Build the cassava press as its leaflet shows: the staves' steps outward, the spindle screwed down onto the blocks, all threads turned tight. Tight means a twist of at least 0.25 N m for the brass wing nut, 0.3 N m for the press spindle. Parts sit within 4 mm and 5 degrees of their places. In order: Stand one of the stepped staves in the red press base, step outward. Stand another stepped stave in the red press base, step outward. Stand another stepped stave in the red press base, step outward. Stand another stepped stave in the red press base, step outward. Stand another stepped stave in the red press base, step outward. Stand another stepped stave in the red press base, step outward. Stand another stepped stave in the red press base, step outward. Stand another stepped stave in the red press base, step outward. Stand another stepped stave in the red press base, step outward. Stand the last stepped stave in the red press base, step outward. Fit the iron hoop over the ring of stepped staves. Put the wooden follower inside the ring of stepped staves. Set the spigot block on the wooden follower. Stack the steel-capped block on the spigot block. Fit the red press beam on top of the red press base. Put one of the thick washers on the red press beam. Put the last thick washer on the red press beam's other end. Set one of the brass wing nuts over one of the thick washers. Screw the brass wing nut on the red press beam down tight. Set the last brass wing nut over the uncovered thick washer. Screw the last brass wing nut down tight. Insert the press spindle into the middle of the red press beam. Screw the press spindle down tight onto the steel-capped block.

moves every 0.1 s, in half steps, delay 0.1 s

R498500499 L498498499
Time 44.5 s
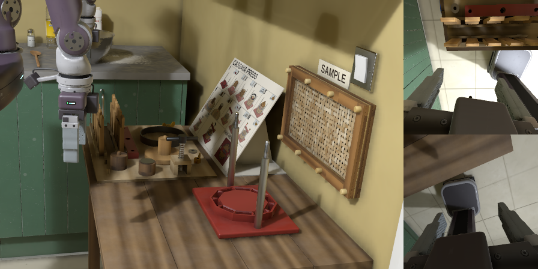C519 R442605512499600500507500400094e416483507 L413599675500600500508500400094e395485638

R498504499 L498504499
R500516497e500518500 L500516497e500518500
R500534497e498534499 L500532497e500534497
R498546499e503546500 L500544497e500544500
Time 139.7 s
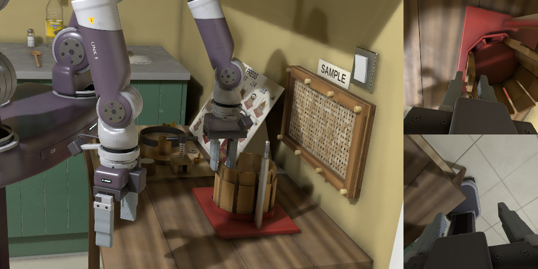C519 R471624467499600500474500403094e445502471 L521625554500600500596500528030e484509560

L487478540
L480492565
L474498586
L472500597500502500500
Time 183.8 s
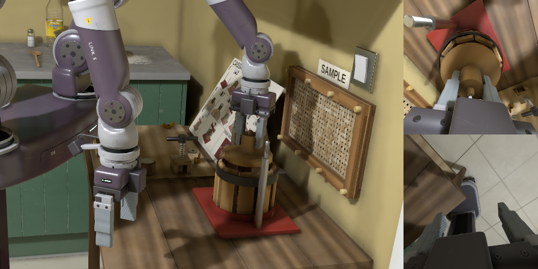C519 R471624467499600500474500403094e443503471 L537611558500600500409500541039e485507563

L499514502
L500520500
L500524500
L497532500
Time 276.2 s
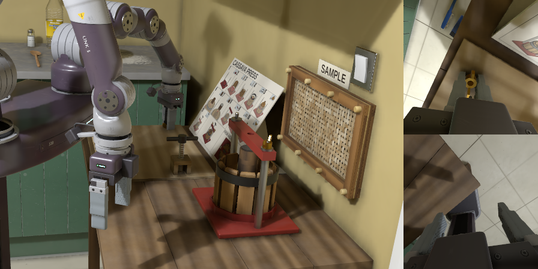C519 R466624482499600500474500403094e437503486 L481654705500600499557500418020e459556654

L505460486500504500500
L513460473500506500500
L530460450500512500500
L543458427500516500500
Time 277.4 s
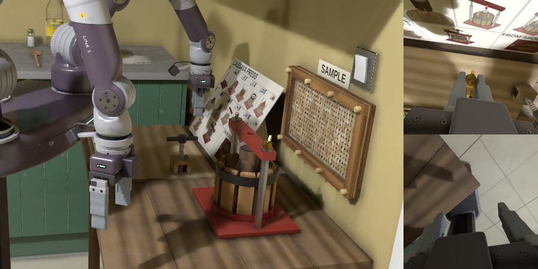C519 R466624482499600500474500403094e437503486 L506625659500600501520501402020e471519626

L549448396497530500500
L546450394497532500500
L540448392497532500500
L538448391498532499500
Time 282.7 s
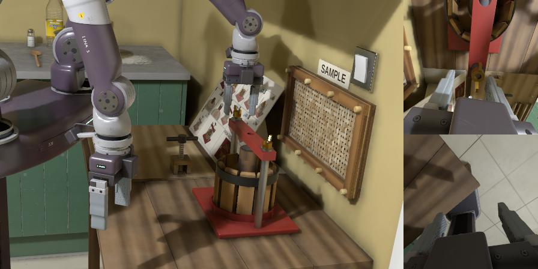C519 R466624482499600500474500403094e437503486 L533601589500600500402500482056e476504586

L540498503501490498500
L543498480501490498500
L534498458501488498500
L520498445501488498500
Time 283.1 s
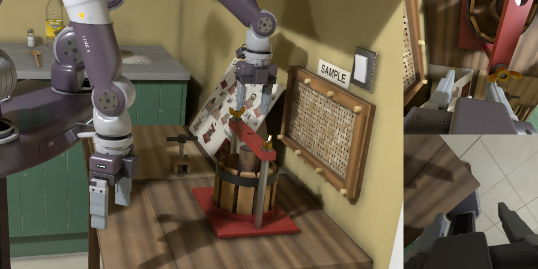C519 R466624482499600500474500403094e437503486 L542602591499600500403499475056e482509586

L501498443500490497500
L479498451498490499500
L459496471500490500500
L450496492500490500500
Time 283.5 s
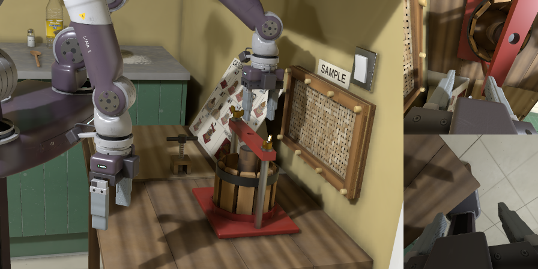C519 R466624482499600500474500403094e437503486 L543602580500600500406500467056e482508581

L448498518499488502500
L454498540499488502500
L468498556499490502500
L483498562500490500500
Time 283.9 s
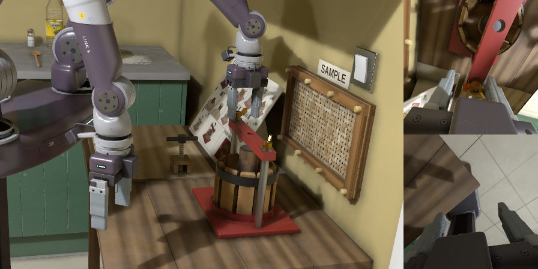C519 R466624482499600500474500403094e437503486 L533602583500600500409500459056e476504583

L506498555502490501500
L527498541502490501500
L541500516502490501500
L548500494501490498500
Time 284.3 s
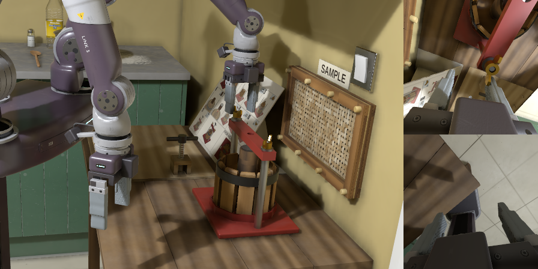C519 R466624482499600500474500403094e437503486 L534602595499600499412499452056e477505588

L543498470501490498500
L534498453501490498500
L516498447501488498500
L494498448500488500500
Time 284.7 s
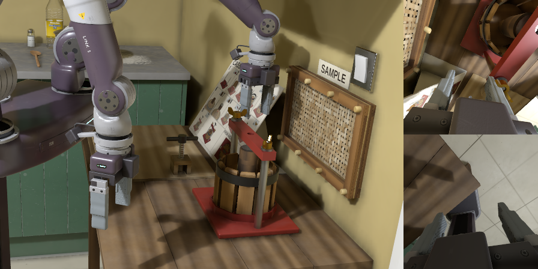C519 R466624482499600500474500403094e437503486 L543602589499600500416499445056e483509585

L471496463498490499500
L455496480498490499500
L444498505500490500500
L442498526500490500500
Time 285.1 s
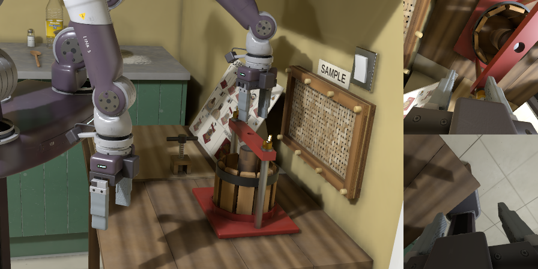C519 R466624482499600500474500403094e437503486 L539602582500600500421500438055e480506582

L452498544499490502500
L468498556500490503500
L492498554502490501500
L515498547500490500500
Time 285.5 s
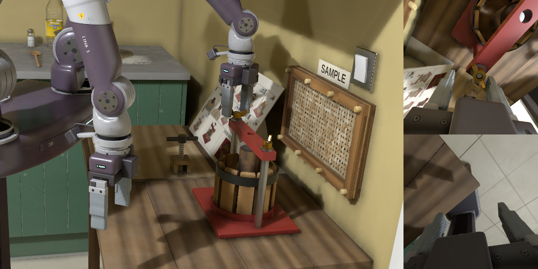C519 R466624482499600500474500403094e437503486 L529602590500600500426500432056e474502586

L534498528500490500500
L547498508502488501500
L551498483501488498500
L547500465501490498500
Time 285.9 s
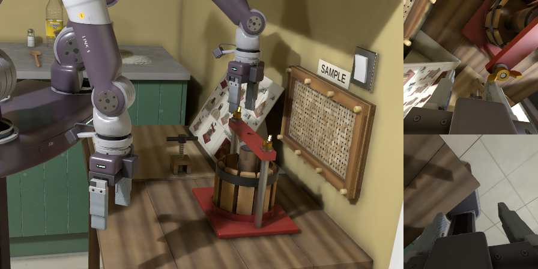C519 R466624482499600500474500403094e437503486 L536602596499600500432499426056e479506589

L531498453501490498500
L509498449500490500500
L483498457498490499500
L460498470498490499500
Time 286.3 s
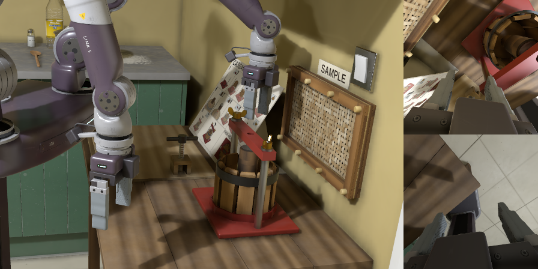C519 R466624482499600500474500403094e437503486 L543602587499600500438500421056e483509584

L443498489500488500500
L437496510500488500500
L441498531499490502500
L453498545499490502500
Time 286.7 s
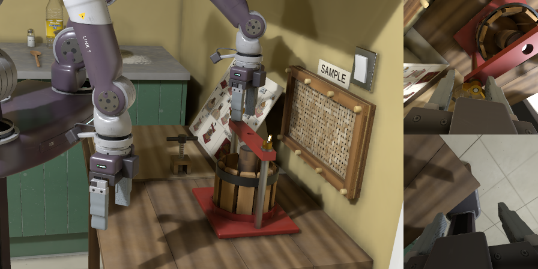C519 R466624482499600500474500403094e437503486 L532602585500600500446500416056e475503583

L477498550500490500500
L501498548502490501500
L525498537502490501500
L544498521500490500500
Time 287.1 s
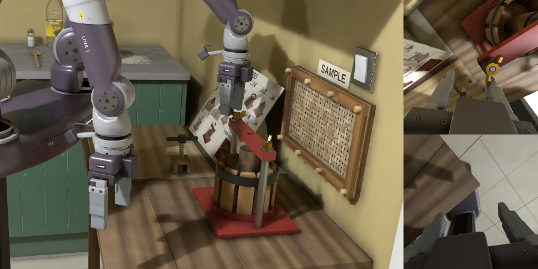C519 R466624482499600500474500403094e437503486 L527602595500600500452500412056e473502588

L553498500500490500500
L553500480501490498500
L541500463501488498500
L522498454501488498500
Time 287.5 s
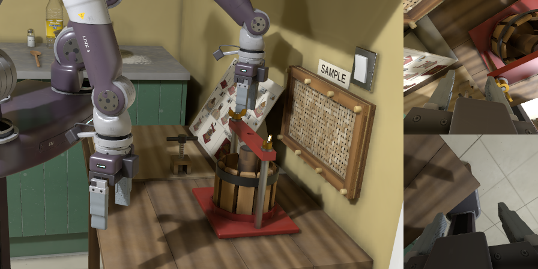C519 R466624482499600500474500403094e437503486 L538602596499600500459499409056e480507588

L495496454501490498500
L470498460498490499500
L448498476498490499500
L438496493500490500500
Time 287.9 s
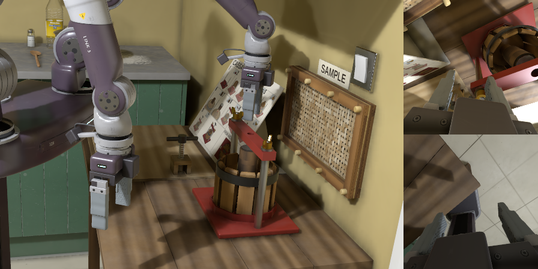C519 R466624482499600500474500403094e437503486 L538602586500600500467500406055e480507584

L435496513499490502500
L445498526499490502500
L477498510
L508498486
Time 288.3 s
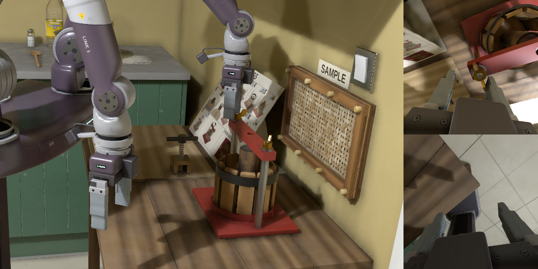C519 R466624482499600500474500403094e437503486 L526602588500600500475500403056e471501585

L525500474
L525500474
L514498485
hold
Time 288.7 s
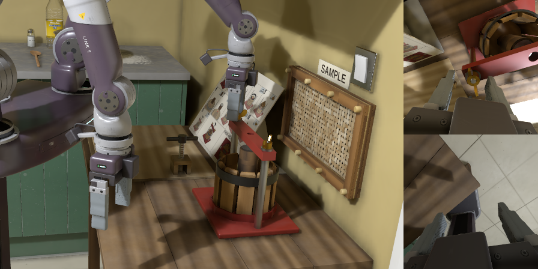C519 R466624482499600500474500403094e437503486 L530602584499600500475500403056e474503583

hold
L497498500
L498498499500500500460
L498498499500500500460
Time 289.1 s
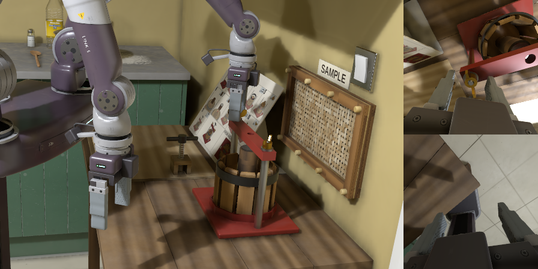C519 R466624482499600500474500403094e437503486 L530602584500600500475500403056e474503583

L498498499500500500460
L497498500500500500474
hold
hold
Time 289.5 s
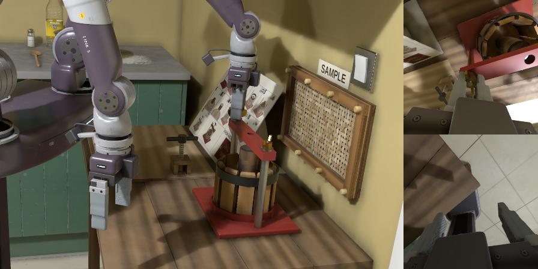C519 R466624482499600500474500403094e437503486 L530602583499600500475500403019e474503583

L497498500500506500500
L497498500500546500500
L497498500500588500500
L497498500500604500500
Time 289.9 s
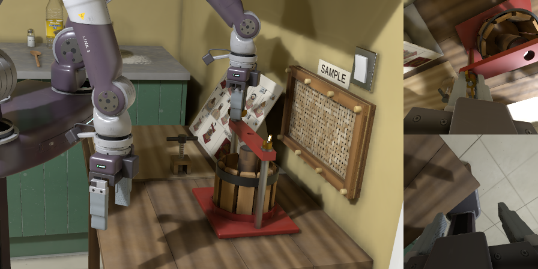C519 R466624482499600500474500403094e437503486 L530602583499600500461500408019e474503583

L497498500500604500500
L497498500500582500500
L497498500500556500500
L497498500500544500500
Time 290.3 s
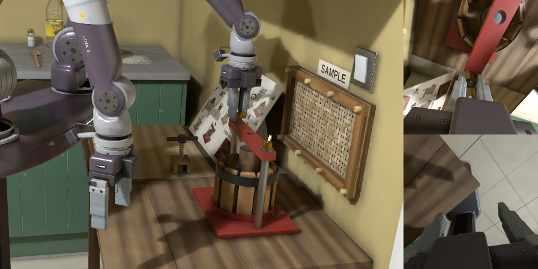C519 R466624482499600500474500403094e437503486 L530602583500600500409500458019e474503583

L497498500500544500500
L497498500500544500500
L497498500500546500500
L497498500500546500500
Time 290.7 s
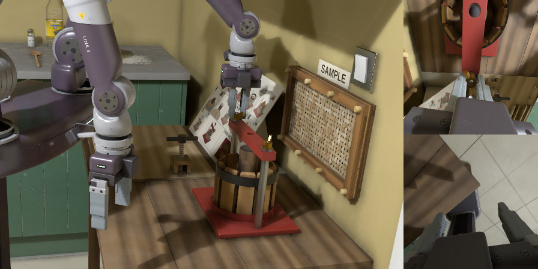C519 R466624482499600500474500403094e437503486 L530602584500600500401500489019e474503583

L497498500500544500500
L497498500500536500500
L497498500500526500500
L497498500500522500500
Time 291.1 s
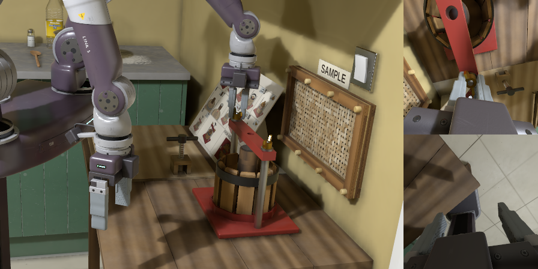C519 R466624482499600500474500403094e437503486 L530602583500600500401500517019e474503583

L497498500500522500500
L497498500500522500500
L497498500500522500500
L497498500500522500500
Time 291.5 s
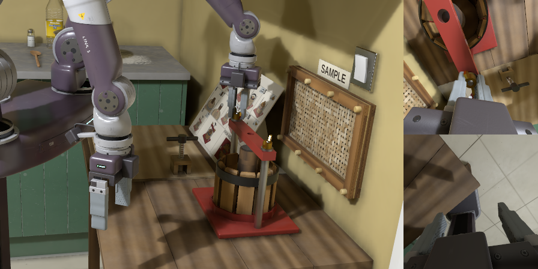C519 R466624482499600500474500403094e437503486 L530602583500600500404500528019e474503583

L497498500500522500500
L497498500500524500500
L497498500500524500500
L497498500500524500500
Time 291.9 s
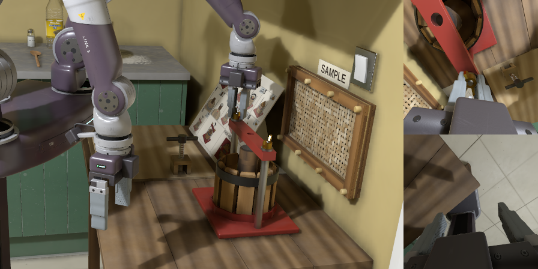C519 R466624482499600500474500403094e437503486 L530602583500600500407500537020e474503583

L497498500500494500500
hold
hold
hold
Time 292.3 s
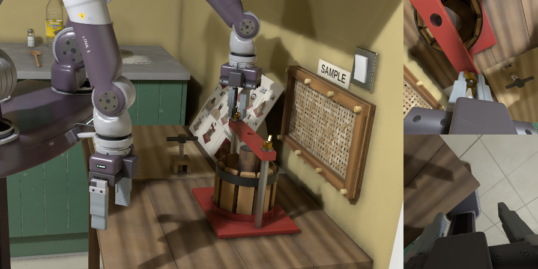C519 R466624482499600500474500403094e437503486 L530602583500600500407500537019e474503583

hold
L497498500500502500521
hold
hold
hold
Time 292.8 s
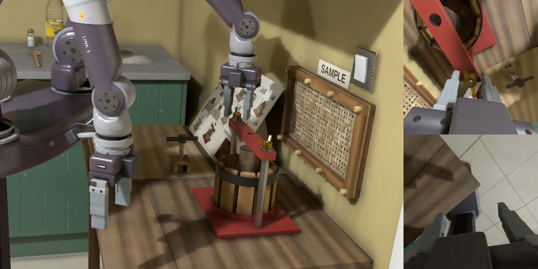C519 R466624482499600500474500403094e437503486 L530602584500600500407500538040e474503583

L498490499
L498478499
L497462500
L497448500
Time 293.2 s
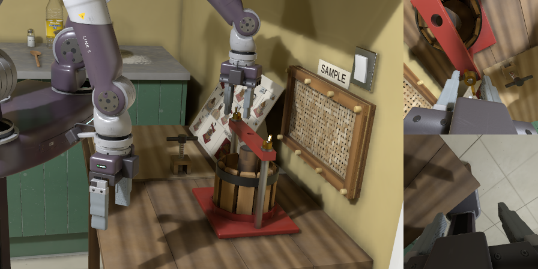C519 R466624482499600500474500403094e437503486 L530600584500600500407500538040e473502583

L499452504500494500500
L497472513500486500500
L497492530497470500506
L496508548496450502500
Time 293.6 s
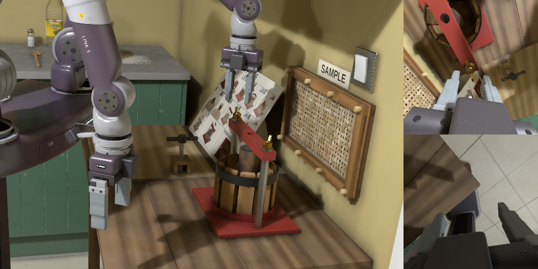C519 R466624482499600500474500403094e437503486 L530591585500600500406500533040e470499583

L491526561494432501500
L483548568494416498500
L475560566494404498500
L465566556497400498500
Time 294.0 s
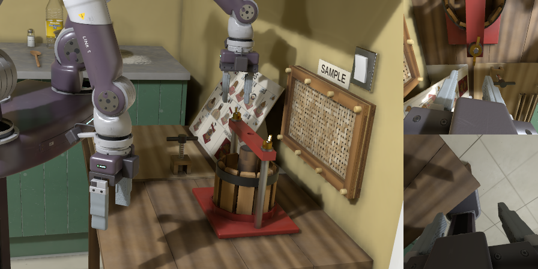C519 R466624482499600500474500403094e437503486 L529598598501600495401500483046e471501590

L453562545497402498500
L443552535496402495500
L432542526498402493500
L424534517498402493500
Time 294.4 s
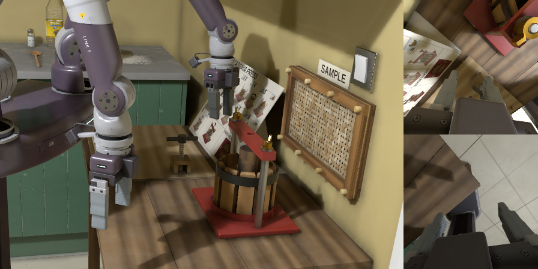C519 R466624482499600500474500403094e437503486 L520611609507600494441499419046e470503596

L420528509499408494500
L425522506501420496500
L440520502501438496500
L460524500500460497500
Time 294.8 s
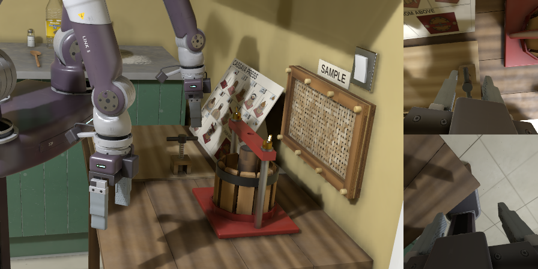C519 R466624482499600500474500403094e437503486 L503618612514599501507500400046e462501597

L477528500500478500500
L490528500
L497520500
L498510499
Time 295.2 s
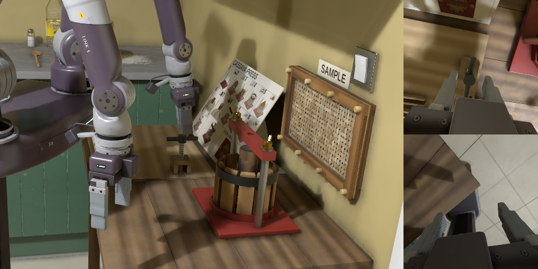C519 R466624482499600500474500403094e437503486 L498624612515599504528500404046e464503598

L498500499
hold
hold
L497514500501498498500
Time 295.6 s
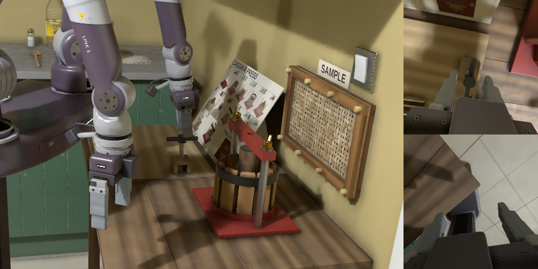C519 R466624482499600500474500403094e437503486 L498626612515599504527500404046e464504599

L497532500
L500546500
L498552499
L498546499
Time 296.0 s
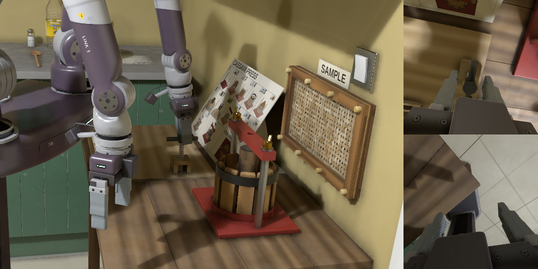C519 R466624482499600500474500403094e437503486 L497632612515599504528500404046e467510600

L498534499
L498520499
L498506499500500500460
L498498499500500500460
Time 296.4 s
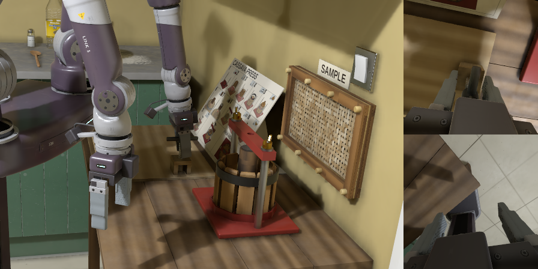C519 R466624482499600500474500403094e437503486 L497641612515599504528500404046e468518600

L498498499500500500460
L499498502500500500490
L499496502500500500490
L498482499501500498490
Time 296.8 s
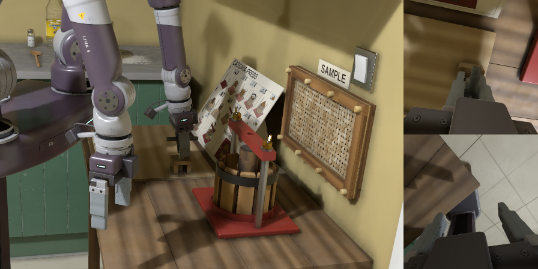C519 R466624482499600500474500403094e437503486 L497641612514599504528500404023e468518600

L498466499
L496450499500500500500
L497434498
L500426497
